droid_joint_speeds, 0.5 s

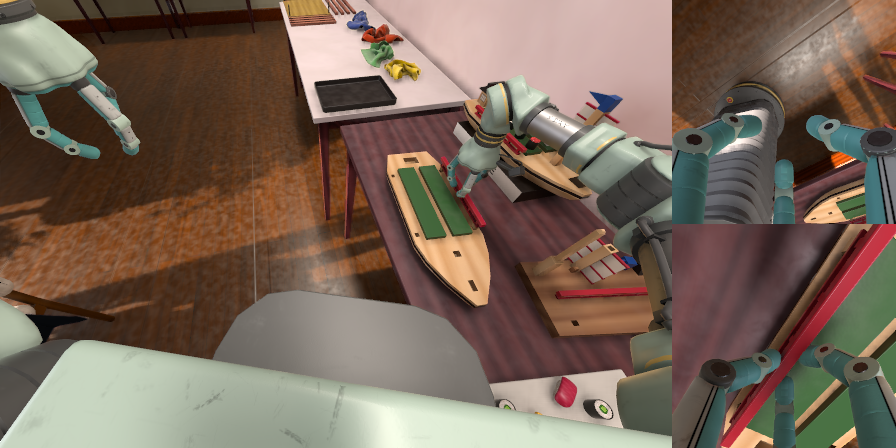R joints 83 32 -85 64 -133 108 70, 622 -269 100, 1 -4 -100, -30 95 -4, 21, tips 0 -12 147, 18 12 147, -19 11 147. L joints 125 70 -92 109 -130 151 -2, 369 395 359, 0 -1 -100, 96 29 0, 46, tips 0 31 146, 26 -15 147, -27 -15 147. Torso joints 361. Base. Camera 97 12 586, 58 8 -81, 14 -99 0

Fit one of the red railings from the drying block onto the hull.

[0.03, 0.00, -0.01, 0.01, 0.00, 0.02, 0.00, 0.95, 0.000, 0.000, 0.000, 0.006, 0.002, -0.002, -0.003, 0.010, 0.000, 0.00, 0.00, 0.00, 0.00, 0.00, 0.00, 0.00, 0.68, 0.000, 0.000, 0.000, 0.000, 0.000, 0.000, 0.000, 0.000, 0.000, 0.000, 0.000, 0.000, 0.000]
